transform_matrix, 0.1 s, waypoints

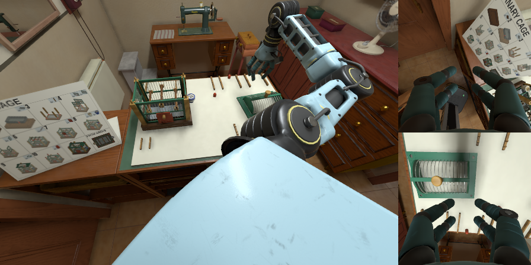R 250 -664 183, 2 0 -100, 57 82 2, 34, tips 19 -25 131, 19 25 131, -19 25 131, -19 -25 131. L 521 258 351, 37 0 -93, 44 -88 18, 27, tips 19 21 131, 19 -22 131, -19 -21 131, -19 21 131. Base. Head -50 57. Camera 97 -55 562, 34 -41 -84, -77 -64 0
right matrix: -0.819 0.574 0.024 0.250 0.574 0.819 0.003 -0.664 -0.018 0.016 -1.000 0.183; gripper: 0.034; thumb: 0.019 -0.025 0.131; index: 0.019 0.025 0.131; middle: -0.019 0.025 0.131; ring: -0.019 -0.025 0.131
left matrix: 0.818 0.443 0.367 0.521 0.477 -0.879 -0.002 0.258 0.322 0.177 -0.930 0.351; gripper: 0.027; thumb: 0.019 0.021 0.131; index: 0.019 -0.022 0.131; middle: -0.019 -0.021 0.131; ring: -0.019 0.021 0.131
base: 0.000 0.000 0.000
head: -0.876 1.000

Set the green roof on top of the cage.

right matrix: -0.811 0.585 0.018 0.191 0.585 0.811 -0.003 -0.706 -0.016 0.008 -1.000 0.129; index: 0.019 0.026 0.131; ring: -0.019 -0.026 0.131
left matrix: 0.819 0.435 0.375 0.521 0.474 -0.881 -0.013 0.259 0.325 0.188 -0.927 0.351; middle: -0.019 -0.020 0.130; ring: -0.019 0.020 0.130
head: -0.861 1.000
